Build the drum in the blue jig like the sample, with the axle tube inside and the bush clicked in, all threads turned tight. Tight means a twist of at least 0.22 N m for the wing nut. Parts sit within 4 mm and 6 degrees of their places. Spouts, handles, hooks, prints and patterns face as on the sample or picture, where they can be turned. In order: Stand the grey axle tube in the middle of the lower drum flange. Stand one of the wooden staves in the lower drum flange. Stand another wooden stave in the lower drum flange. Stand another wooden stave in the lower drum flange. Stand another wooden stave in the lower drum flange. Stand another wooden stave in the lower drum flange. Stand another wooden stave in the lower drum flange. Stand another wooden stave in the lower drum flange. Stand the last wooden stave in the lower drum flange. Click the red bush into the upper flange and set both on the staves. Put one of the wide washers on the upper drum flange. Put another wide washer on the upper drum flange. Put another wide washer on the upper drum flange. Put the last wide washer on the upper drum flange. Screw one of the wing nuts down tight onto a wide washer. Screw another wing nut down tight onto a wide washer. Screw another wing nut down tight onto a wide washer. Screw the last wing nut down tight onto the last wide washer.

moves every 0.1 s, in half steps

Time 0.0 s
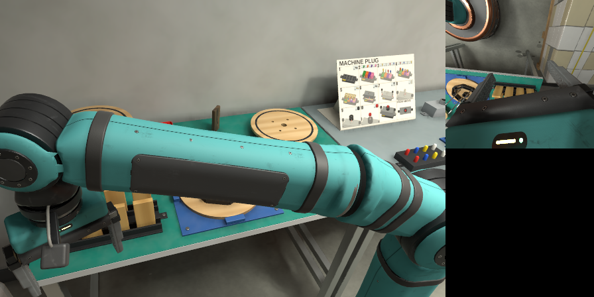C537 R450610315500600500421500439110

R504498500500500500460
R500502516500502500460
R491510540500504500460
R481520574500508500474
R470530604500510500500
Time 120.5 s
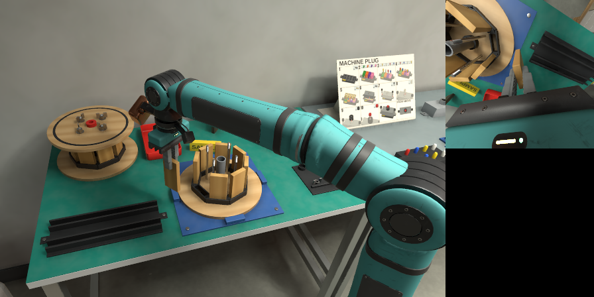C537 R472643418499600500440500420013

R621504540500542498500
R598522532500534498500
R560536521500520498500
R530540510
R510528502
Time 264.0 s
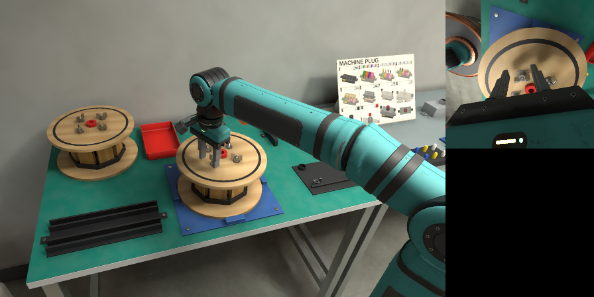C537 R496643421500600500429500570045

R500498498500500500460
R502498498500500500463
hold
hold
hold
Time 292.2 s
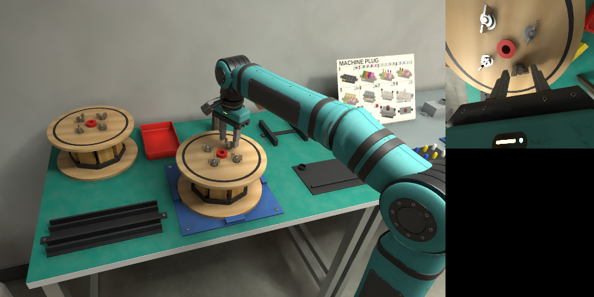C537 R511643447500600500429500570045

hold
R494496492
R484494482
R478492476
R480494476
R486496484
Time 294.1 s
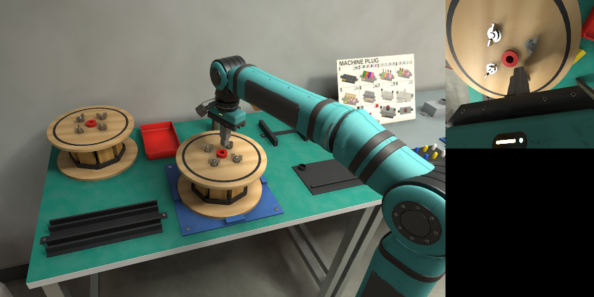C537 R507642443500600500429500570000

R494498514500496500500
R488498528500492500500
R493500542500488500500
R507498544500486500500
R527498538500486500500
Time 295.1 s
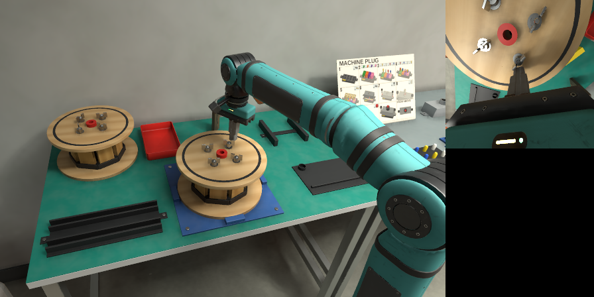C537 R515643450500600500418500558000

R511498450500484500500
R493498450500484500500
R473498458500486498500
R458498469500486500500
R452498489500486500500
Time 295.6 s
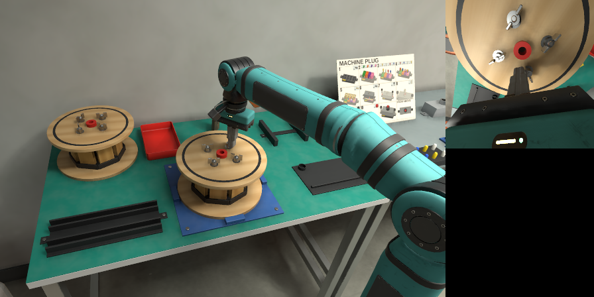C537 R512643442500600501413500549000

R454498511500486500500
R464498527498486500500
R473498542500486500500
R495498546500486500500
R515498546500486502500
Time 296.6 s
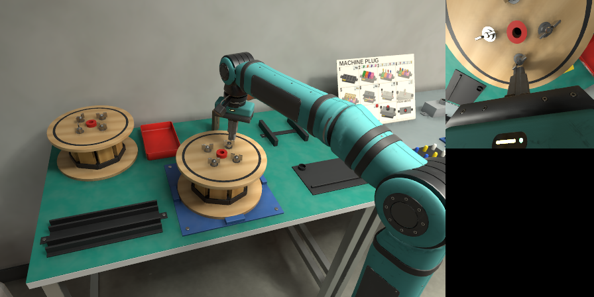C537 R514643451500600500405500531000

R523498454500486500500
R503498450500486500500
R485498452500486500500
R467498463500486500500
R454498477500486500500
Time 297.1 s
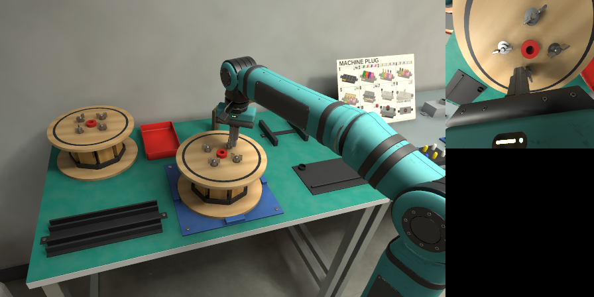C537 R513642443500600501402500521000

R452498497498486500500
R454498515498486500500
R465498533500486500500
R481498544500486500500
R505498546500486500500
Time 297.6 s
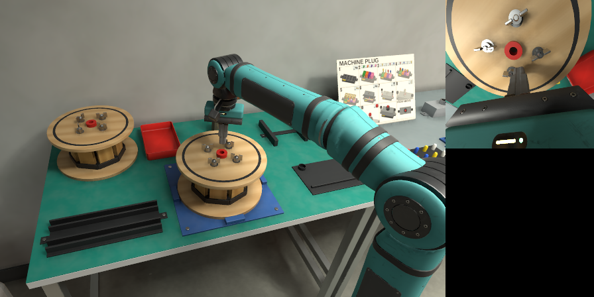C537 R506643447500600500401500511000

R523498542500486500500
R538498531500486500500
R548496515502486502500
R550496495502486502500
R546496477502484500500
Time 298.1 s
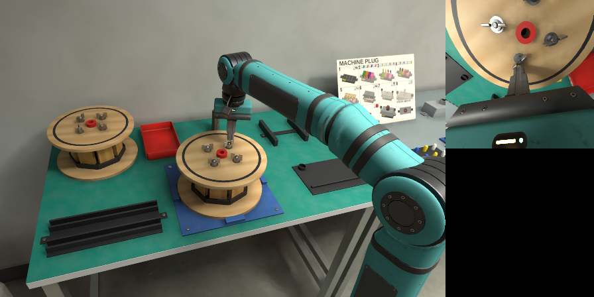C537 R513643452499600500400499501000

R533498461500484500500
R515498452500486498500
R495498450500486500500
R479498454500486500500
R462498469500486500500
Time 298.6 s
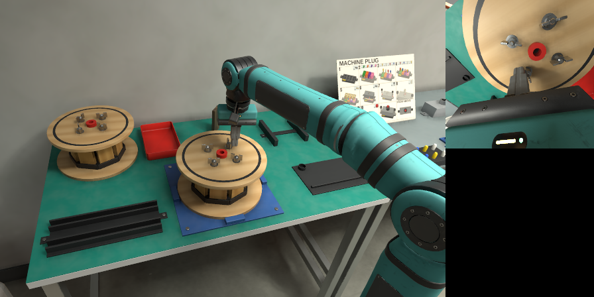C537 R514643443500600500400500491000

R452498485500486500500
R452498505500486500500
R458498521500486500500
R473498538500486500500
R489498546500486500500
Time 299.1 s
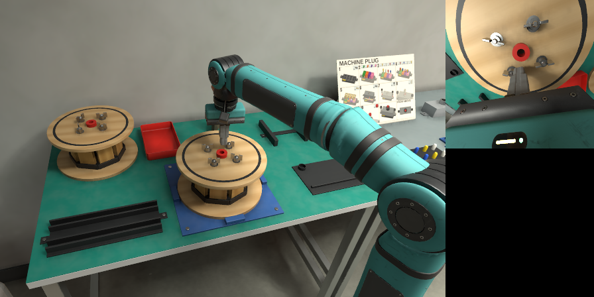C537 R506643446501600500402501481000

R511498546500486502500
R527498540500486502500
R542498525500486500500
R550496509500486500500
R550496489502486500500
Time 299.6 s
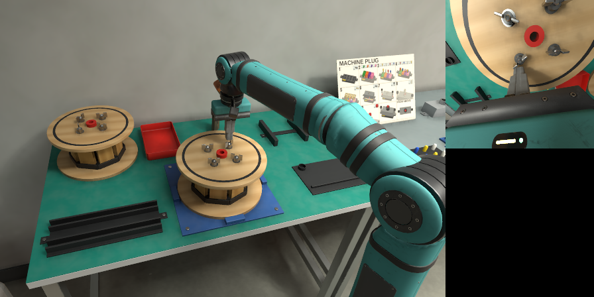C537 R512643452500600500404500472000

R542496471502486500500
R525498456502486500500
R509498452500486498500
R501498460
hold
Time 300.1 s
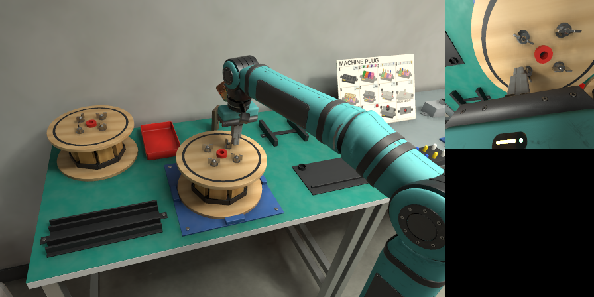C537 R516643445500600501407500463000

hold
hold
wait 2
R502488500
R502482500
R496480504
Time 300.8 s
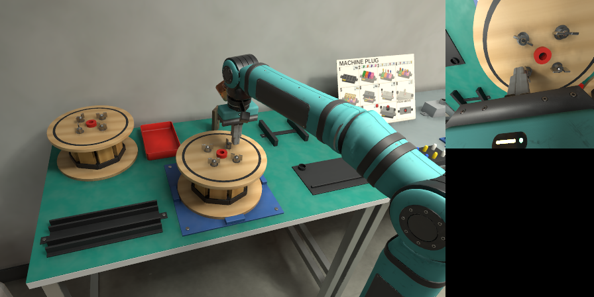C537 R516642445500600500407500463000

R488486506500498500518
R476492512
R470498512
R476504510
R486508504
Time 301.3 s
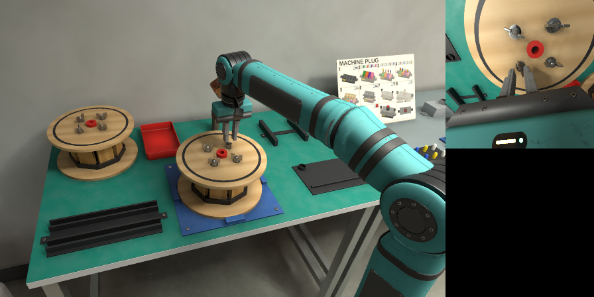C537 R511640447501600500407501462018

R496510500
R500510498
R502508500
hold
R502500498
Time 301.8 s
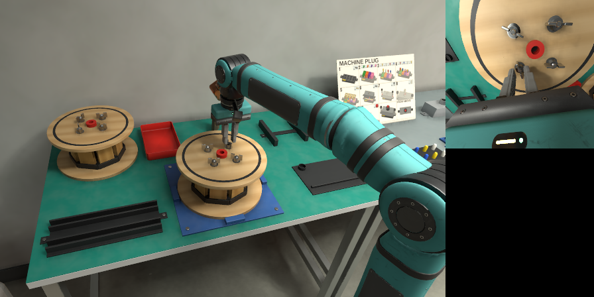C537 R511643447500600500407500462018

hold
hold
hold
R500498498500500502482
hold
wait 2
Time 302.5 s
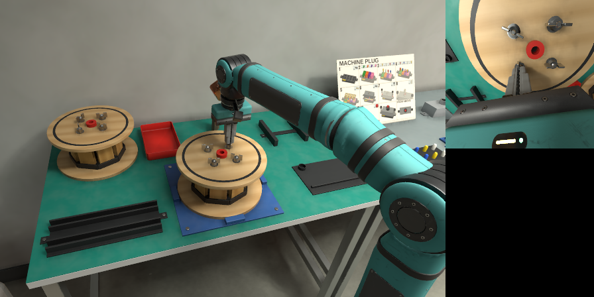C537 R511643447500600500407500462003

hold
hold
R500498498500538500500
R500498498500574500500
R500498498500606500500
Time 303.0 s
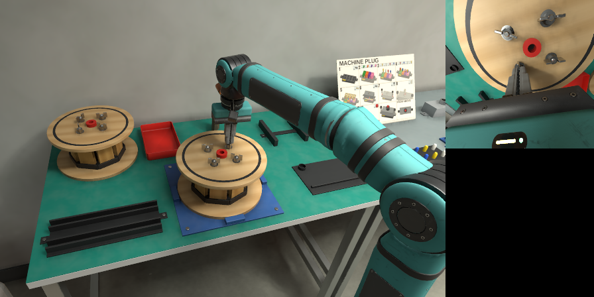C537 R511643447500600500403500477003

R500498498500616500500
R500498498500618500500
R502498498500618500500
R502498498500618500500
R502498498500620500500
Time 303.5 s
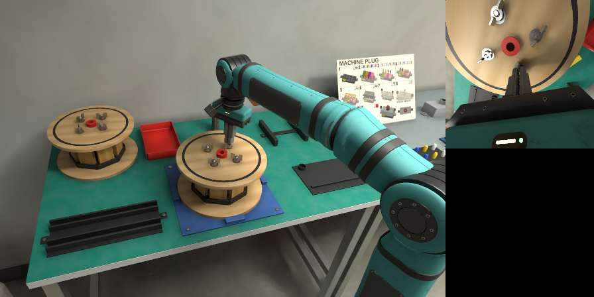C537 R511643447499600500417499556003

R502498498498620498500
R502498498498612498500
R502498498498580500500
R502498498500544500500
hold
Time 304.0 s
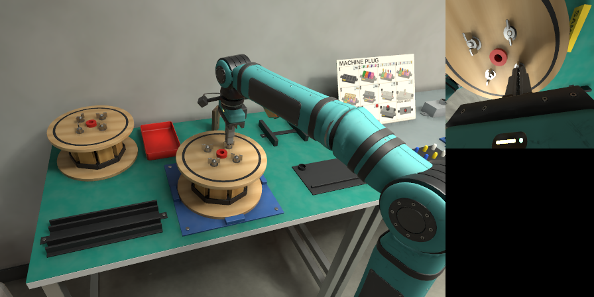C537 R511643447500600500470500596003

hold
hold
R502498498500500500500
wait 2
R502498498500546500500
R502498498500584500500
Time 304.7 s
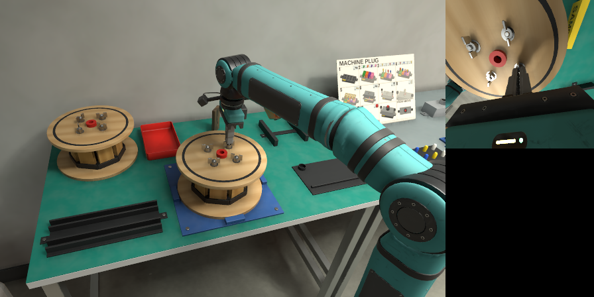C537 R511643447500600500483500599003

R502498498500584500500
R502498498498552500500
hold
hold
R502498498500502500500
hold
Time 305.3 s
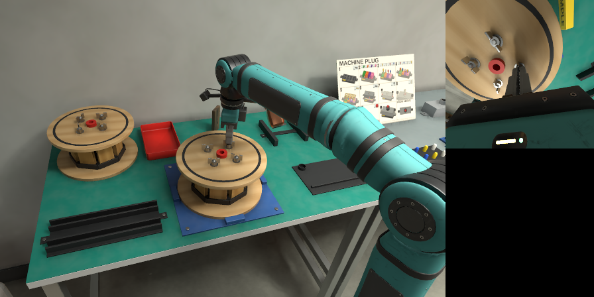C537 R511643447500600500513500599003

R502498498500514500500
R502498498500538500500
R502498498500548500500
R502498498500540500500
hold
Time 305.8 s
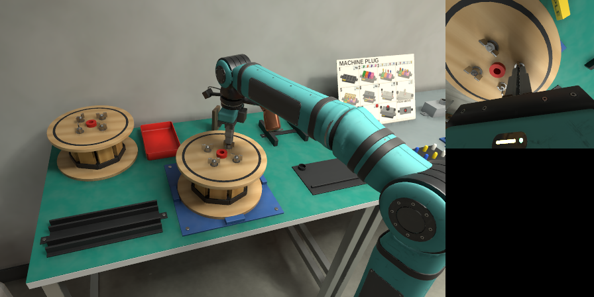C537 R511643447500600500533500594003

hold
hold
hold
R502498498500502500513
hold
hold
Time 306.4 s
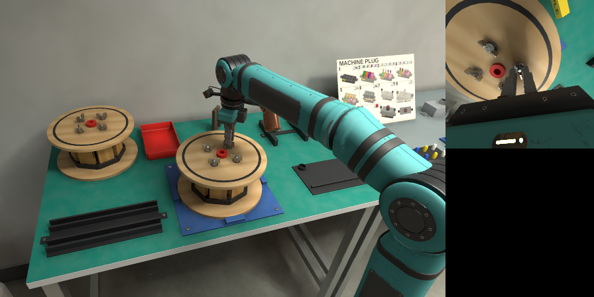C537 R511643447500600500535500594016

hold
hold
hold
R500474498
R500446498
R500412498
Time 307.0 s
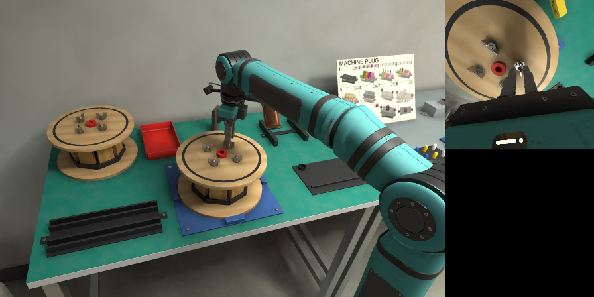C537 R511638447500600500536500593016

R502390498500500500540
R502388498500500500540
R502396498500500500538
R500418498
R500440498
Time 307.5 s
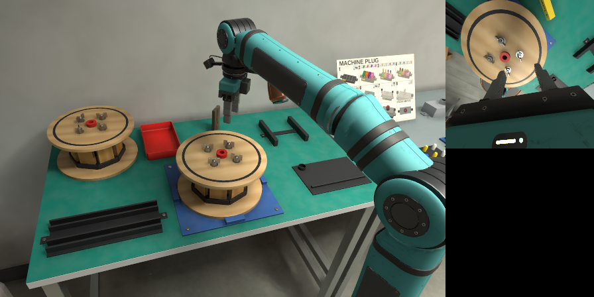C537 R511618447500600500536500593060

R500466498
hold
hold
R500496498
hold
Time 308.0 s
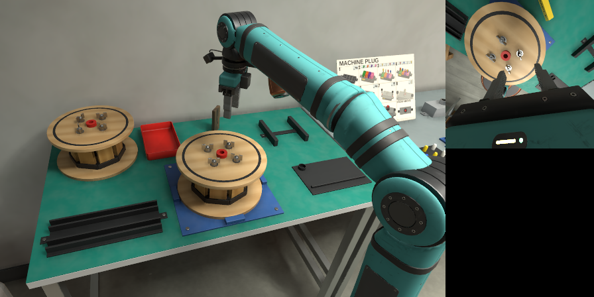C537 R511615447500600500536500593060

hold
hold
R502498498
hold
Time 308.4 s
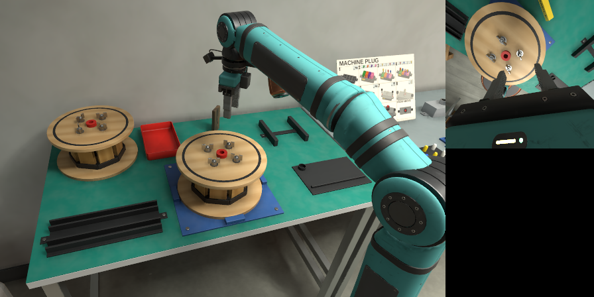C537 R511615447500600500536500593060

hold
hold
hold
hold
hold
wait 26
done
